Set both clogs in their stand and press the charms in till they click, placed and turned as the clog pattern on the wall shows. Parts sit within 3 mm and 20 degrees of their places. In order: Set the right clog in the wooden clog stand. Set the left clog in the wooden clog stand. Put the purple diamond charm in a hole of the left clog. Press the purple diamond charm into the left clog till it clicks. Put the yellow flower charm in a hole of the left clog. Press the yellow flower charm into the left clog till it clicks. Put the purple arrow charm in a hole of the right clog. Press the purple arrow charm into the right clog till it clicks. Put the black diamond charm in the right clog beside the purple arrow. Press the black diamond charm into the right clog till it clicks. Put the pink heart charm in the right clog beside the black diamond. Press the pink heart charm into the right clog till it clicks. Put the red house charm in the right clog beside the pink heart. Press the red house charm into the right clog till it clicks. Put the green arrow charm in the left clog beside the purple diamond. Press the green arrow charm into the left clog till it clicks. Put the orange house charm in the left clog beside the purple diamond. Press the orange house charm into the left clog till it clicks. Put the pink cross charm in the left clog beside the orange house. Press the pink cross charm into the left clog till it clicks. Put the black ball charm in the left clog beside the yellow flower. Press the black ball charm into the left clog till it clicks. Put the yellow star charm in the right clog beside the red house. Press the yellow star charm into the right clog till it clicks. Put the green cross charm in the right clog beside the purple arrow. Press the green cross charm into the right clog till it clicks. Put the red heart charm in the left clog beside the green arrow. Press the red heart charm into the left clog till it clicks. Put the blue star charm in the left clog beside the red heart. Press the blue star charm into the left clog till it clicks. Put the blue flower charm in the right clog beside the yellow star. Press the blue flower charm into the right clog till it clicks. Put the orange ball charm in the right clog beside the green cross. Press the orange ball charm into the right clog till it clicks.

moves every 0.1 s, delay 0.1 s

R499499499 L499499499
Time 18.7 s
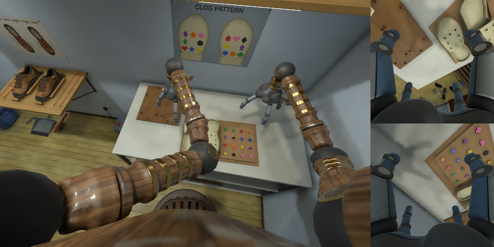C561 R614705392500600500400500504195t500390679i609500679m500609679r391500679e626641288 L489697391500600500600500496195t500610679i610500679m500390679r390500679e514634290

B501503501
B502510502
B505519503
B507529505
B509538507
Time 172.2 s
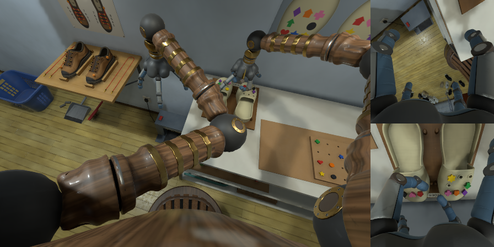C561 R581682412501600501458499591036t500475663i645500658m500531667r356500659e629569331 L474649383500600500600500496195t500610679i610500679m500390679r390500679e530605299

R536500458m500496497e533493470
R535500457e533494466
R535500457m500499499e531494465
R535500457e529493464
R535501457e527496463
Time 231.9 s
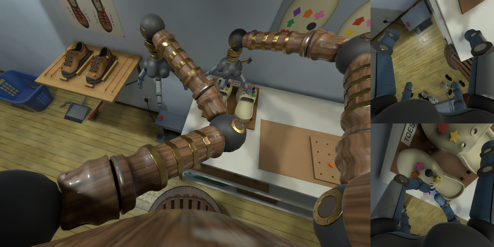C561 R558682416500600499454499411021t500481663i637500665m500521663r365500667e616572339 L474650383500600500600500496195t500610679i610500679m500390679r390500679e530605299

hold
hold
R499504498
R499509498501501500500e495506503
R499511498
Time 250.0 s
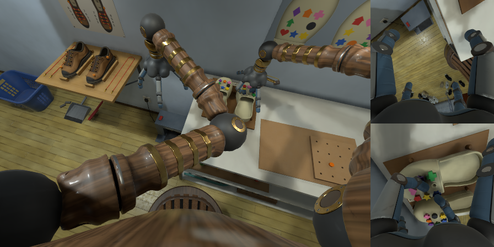C561 R593689408499600500403499478024t500476663i643500660m500520659r354500657e637572325 L474649384500600500600500496195t500610679i610500679m500390679r390500679e530605300

R506478489500502499500m499515510e508483494
R515478480500504499500t500501500m500505502e516482485
R525485470500506499500m501493494
R533493463500507500500m501490492
R535500461500507500500m501491494e528495467
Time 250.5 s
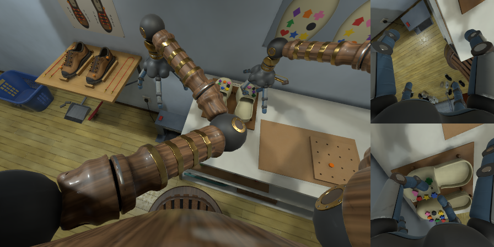C561 R600682399500600500401500483040t500475663i643500660m499534670r354500657e645564316 L474650383500600500600500496195t500610679i610500679m500390679r390500679e530605299

R535502461500507500500m501495497e525495466
R534502461499507500500e522495467
R534501462499507500500m500499499e520496467
R534503461499507500500e519499466
R535503461500507500500e518497464
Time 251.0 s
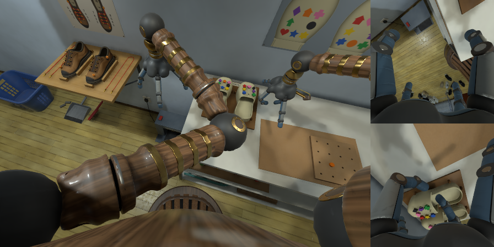C561 R618681378500600501400500497031t500475663i643500660m500525663r354500657e658558296 L474649384500600500600500496195t500610679i610500679m500390679r390500679e530604300

R534503461500507500500
R534505461499507500500
R535506462499507500500
R534509462500507500500e511502464
R533510462500507500500e509500466
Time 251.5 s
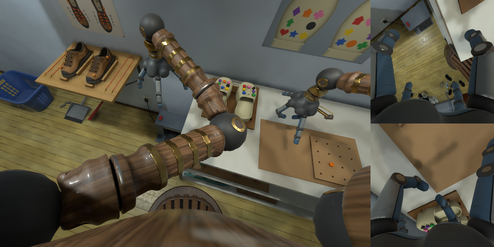C561 R638685358500600500401500510030t500475663i643500660m500525663r354500657e668557275 L474649384500600500600500496195t500610679i610500679m500390679r390500679e529604300

R534510461499507500500
R534510462500507500500
R534511462500507499500
R533510462500507499500e503502470
R533510462500507500500
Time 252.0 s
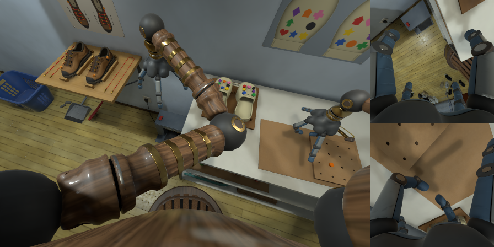C561 R657691337500600500403500523030t500475663i643500660m500525663r354500657e672558254 L474650384500600500600500496195t500610679i610500679m500390679r390500679e529605300

R533509462500507500500
R535509462500507500500
R534511461499507500500e500507474
R533511463500507499500e499506475
R531511466500507499500e499509478
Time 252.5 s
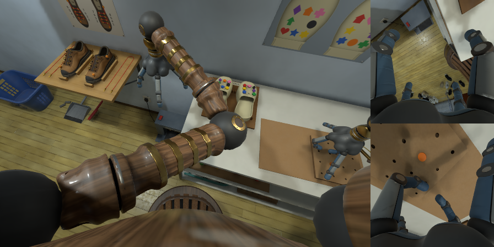C561 R676696317499600500407499536030t500475663i643500660m500525663r354500657e672559236 L473649384500600500600500496195t500610679i610500679m500390679r390500679e529604301

R524513471500507499500e498510482
R516511481500506499500
R507509490
R502504497500501500500
hold
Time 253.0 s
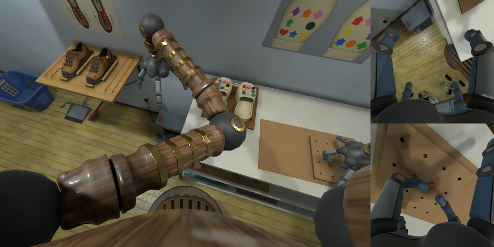C561 R687704305500600500411500546030t500475663i643500660m500525663r354500657e671564228 L473650384500600500600500496195t500610679i610500679m500390679r390500679e529605301

R499498499
hold
R499501499
R500506499
R500509500
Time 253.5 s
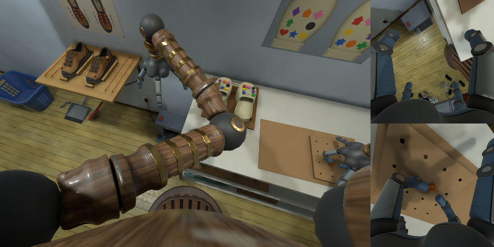C561 R688704304500600500411500546030t500475663i643500660m500525663r354500657e671564227 L473650384500600500600500496195t500610679i610500679m500390679r390500679e529605301

R499510500
R499508499
R499505499
R499502499
hold
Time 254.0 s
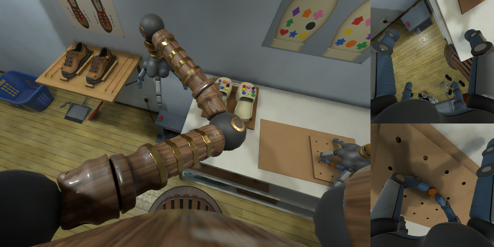C561 R688709305500600500411500546030t500475663i643500660m500525663r354500657e671569228 L473650384500600500600500496195t500610679i610500679m500390679r390500679e529605301

hold
R499500499t500503500m500497500
Rt500505500m500495500
Rt500505500m500495500
Rt500505500m500495500
Rt500505500m500495500
